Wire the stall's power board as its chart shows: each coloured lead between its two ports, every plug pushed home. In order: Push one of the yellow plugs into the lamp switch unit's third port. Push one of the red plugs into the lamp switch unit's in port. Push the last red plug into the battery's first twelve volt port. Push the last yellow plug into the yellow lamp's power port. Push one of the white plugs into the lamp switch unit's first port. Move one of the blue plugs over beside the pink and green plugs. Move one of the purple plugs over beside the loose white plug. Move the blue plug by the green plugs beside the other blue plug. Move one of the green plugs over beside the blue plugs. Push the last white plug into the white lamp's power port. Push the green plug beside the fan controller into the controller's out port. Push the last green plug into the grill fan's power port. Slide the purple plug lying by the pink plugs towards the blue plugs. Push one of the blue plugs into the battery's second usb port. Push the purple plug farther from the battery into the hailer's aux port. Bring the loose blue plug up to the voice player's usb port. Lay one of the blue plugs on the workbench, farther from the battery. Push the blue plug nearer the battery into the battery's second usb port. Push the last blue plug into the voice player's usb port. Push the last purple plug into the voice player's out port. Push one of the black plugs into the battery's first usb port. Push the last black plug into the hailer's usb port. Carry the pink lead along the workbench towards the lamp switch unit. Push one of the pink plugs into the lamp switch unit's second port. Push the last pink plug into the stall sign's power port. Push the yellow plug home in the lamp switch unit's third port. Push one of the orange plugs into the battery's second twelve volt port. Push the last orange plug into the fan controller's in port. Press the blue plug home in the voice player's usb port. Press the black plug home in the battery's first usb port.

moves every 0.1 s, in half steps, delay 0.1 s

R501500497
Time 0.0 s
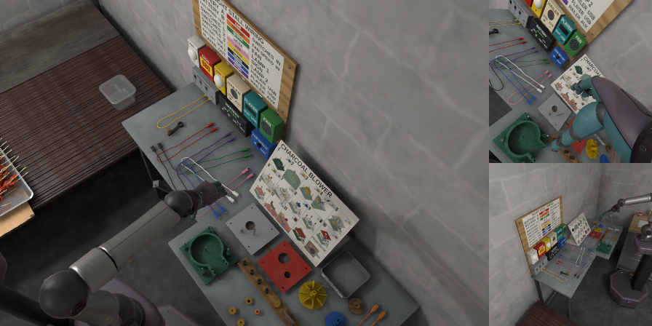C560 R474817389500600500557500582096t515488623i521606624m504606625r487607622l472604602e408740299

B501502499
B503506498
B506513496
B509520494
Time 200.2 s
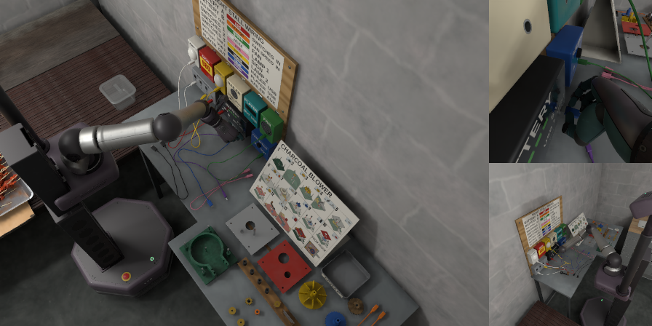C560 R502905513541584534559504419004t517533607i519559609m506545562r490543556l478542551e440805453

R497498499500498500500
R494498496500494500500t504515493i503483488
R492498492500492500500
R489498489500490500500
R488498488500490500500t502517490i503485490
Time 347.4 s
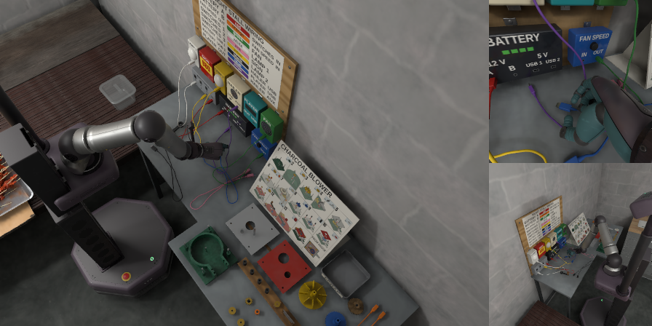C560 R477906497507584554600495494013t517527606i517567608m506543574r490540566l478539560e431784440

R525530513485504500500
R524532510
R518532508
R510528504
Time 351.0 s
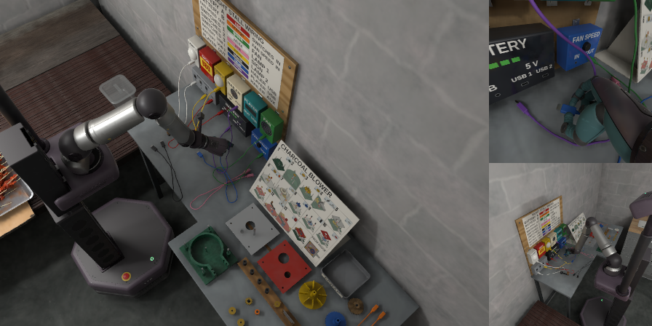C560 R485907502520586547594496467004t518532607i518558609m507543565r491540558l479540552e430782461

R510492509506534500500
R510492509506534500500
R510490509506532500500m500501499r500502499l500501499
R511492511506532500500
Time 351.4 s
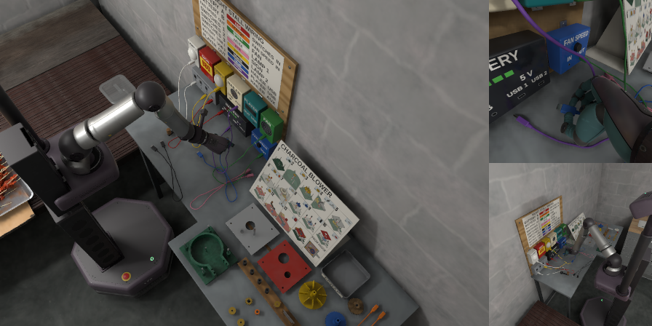C560 R487906503528584546587498450004t518532607i518558609m507544563r490541557l478541551e428782468

R514494514504532500500
R520496516503532501500
R525498518503532501500
R527500519500532500500e496518538
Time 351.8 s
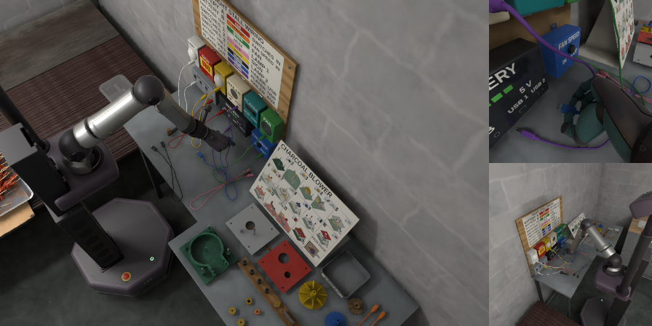C560 R490905505536583542577500436005t518532607i518559609m507545562r490543556l478542550e426782475

R530500520500530500500e499522535
R531502522500528500500
R532502524500522500500
R526502522500516500500
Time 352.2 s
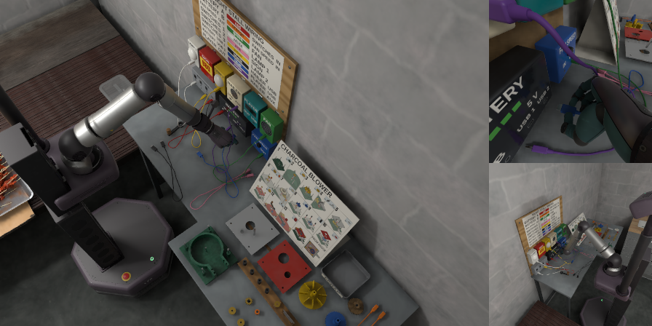C560 R496905508542583536565500424005t518532607i518558609m507545562r490543556l478542550e426785480

hold
hold
hold
hold
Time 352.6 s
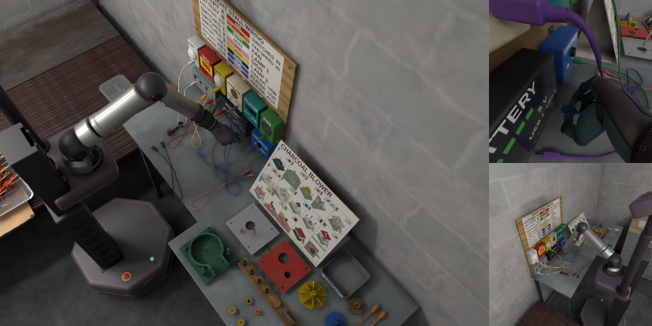C560 R498906511544583534561500421005t518532607i518559609m507545562r490543556l478542550e426788483

hold
R504498500503500503500t500507496i502490495
R509498501507502506500
R512496502508504510500t500508496
R510496502508504510500
R508496503
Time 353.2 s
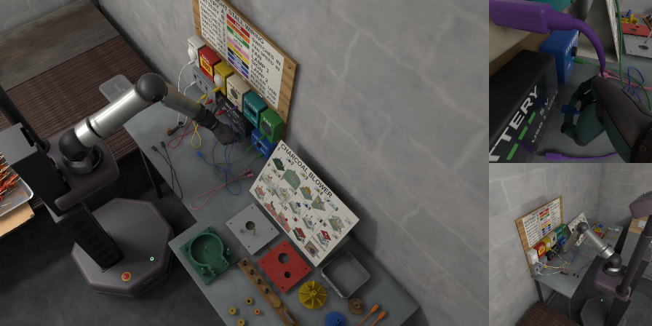C560 R499905511542584535560503420005t518532607i518558609m507545562r490543556l478542550e427788482

R507496501504502505500
R505498502
R506498504
R505498507
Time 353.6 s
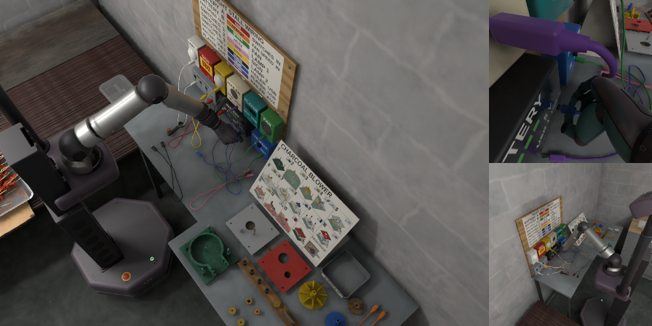C560 R501905512540584537559507420005t518532607i518558609m507545562r490543556l478542550e427788480

R506496508
R506496508t501509495i502488493
R506496510t501511494i502487492
R506496510t502512493i503485491
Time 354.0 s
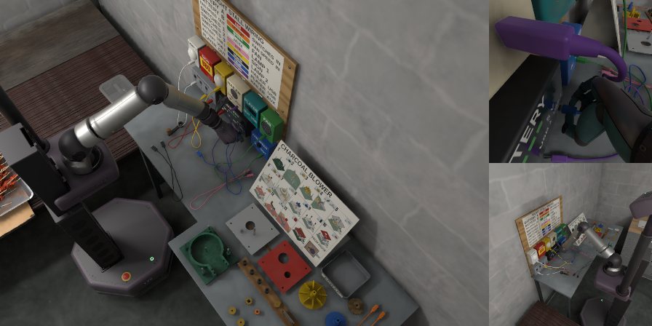C560 R501905512540584537559508419004t517532607i518559609m507545562r490543556l478542550e427788480

R507498512t503514492i504484490
R506498510t504515492i504482489
Rt504516492
hold
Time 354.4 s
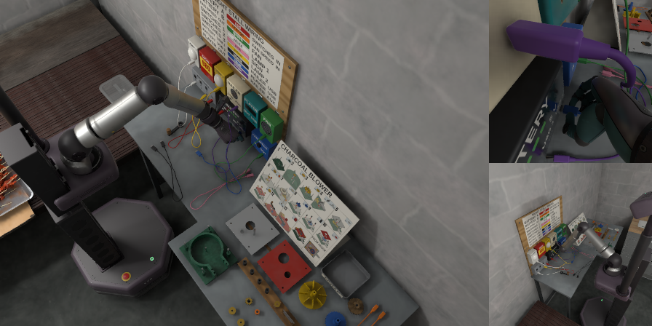C560 R502905513540584537559508419004t515533606i518559609m507545562r490543556l478542550e428788480

hold
hold
hold
R503498507500500500500
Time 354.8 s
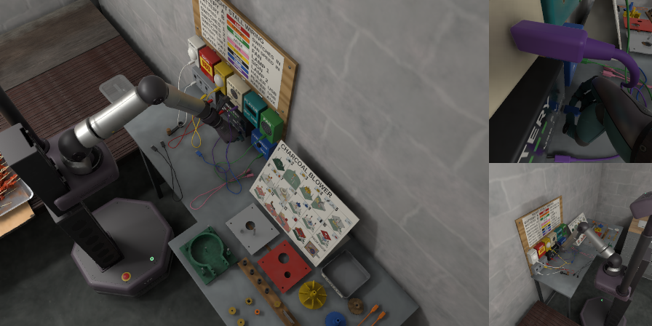C560 R502905513540584537559508419004t515533607i518559609m507545562r490543556l478542550e428789480

hold
hold
hold
R504498509t504518489i504480486
R505498511t505521487i506477484
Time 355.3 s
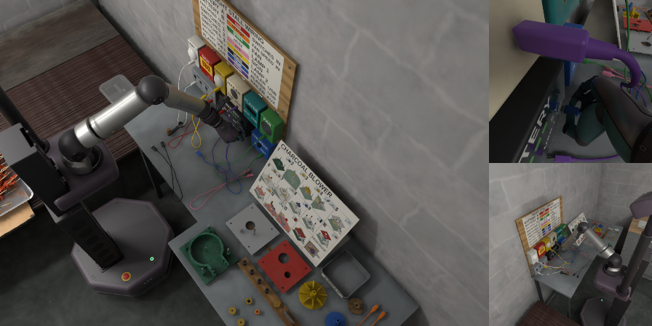C560 R502905513540584536558508419004t515533607i518559609m507545562r490543556l478542550e428789480

R507498512t505522487i505476483
R508498514500500500500
R509498516
R510496518502502499500
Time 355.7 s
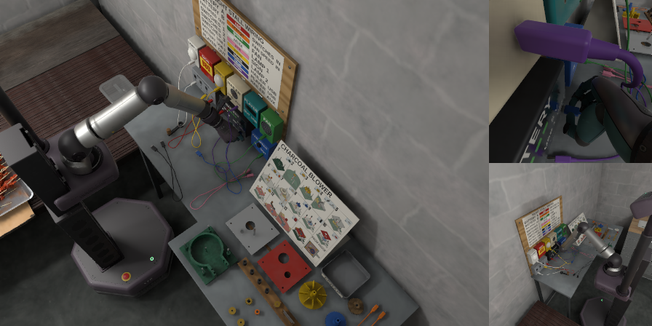C560 R502905513540584536558507419004t515533606i518559610m507545562r490543556l478542550e428789481

R510498518
R510496518
hold
hold
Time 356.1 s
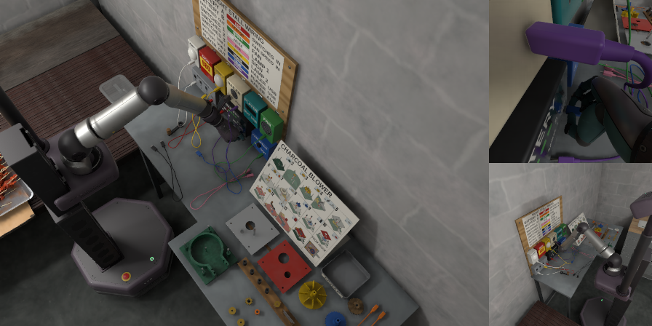C560 R503905514540584536557507418003t513534606i518559610m507545562r490543556l478542550e428790481

hold
hold
R504496509t507518490i505478484m500500501l500500501
R503496507t506509496i502489491m500499505r500498503
R502496506t505497500i500502496m500498510r500499505l501498504
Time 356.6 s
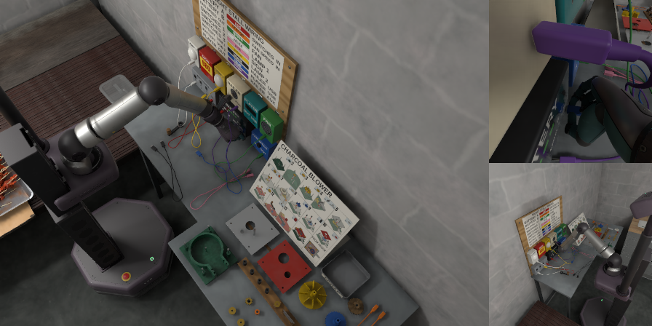C560 R503905515540584536557508418003t513534605i518560610m507545563r490543556l478542551e428790481

R502498504t504492502i499507498m500500508r500498506l501498505
R500496500t503491503i499507499l501498505
R495500493t501495501i499506500m500500502r500500502
R494500492498500496500t501497500i500502500m500499502r500500502l500500502
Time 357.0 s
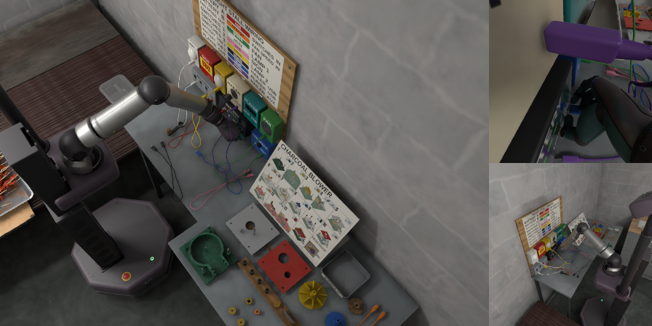C560 R504905516540584537557508419014t517527607i517567608m507544572r490540563l479539557e428790481

R492502492496498495500r500500502l500500502
R488504492494498492500t500501500i500499500r500500502
R488504492494498492500r500500502l500500502
R487504490496498491500
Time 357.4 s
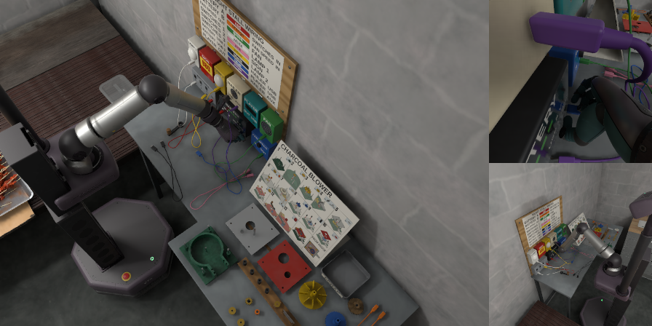C560 R503905514542583535558505419014t518526607i517568608m507543574r490541565l479539559e428790482

R488502492496498491500
hold
hold
hold
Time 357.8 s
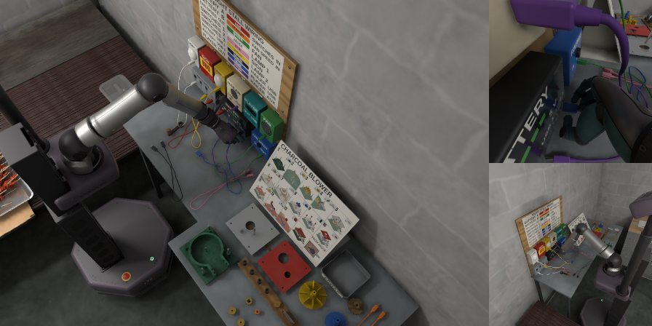C560 R502906513546582534559500419013t518527607i517567608m507543574r490541566l478539560e427790484

hold
hold
hold
Rr500499500
hold
hold
hold
hold
Rr500501500
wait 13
R500500496t500505499i501495500
R500502496
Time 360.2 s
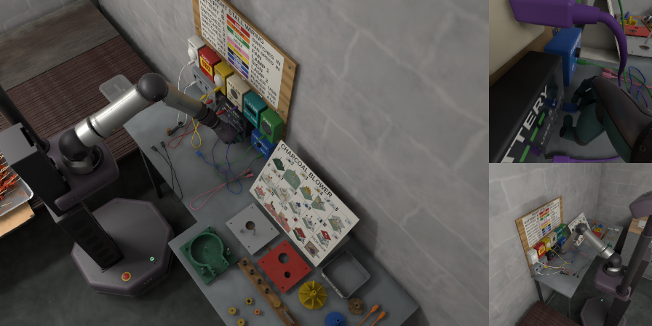C560 R501906513546582534559500419013t517527607i517567608m507543574r490541566l478539560e427790484

R500502496500502500500t500504500i500495500
hold
R499500498i500501500
Rt500502500
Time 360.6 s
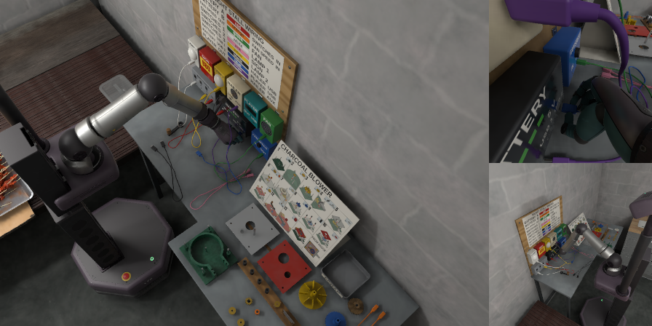C560 R502906513546582533558500419005t517532607i518562608m507543574r490541566l478539560e427790484

Rt500503500
Rt500503500
Rt500502498i500496498
Rt501510494i502488494m500500498r500500498l501500498
R499496498500498500500t503517489i504482490m500500497r500500497
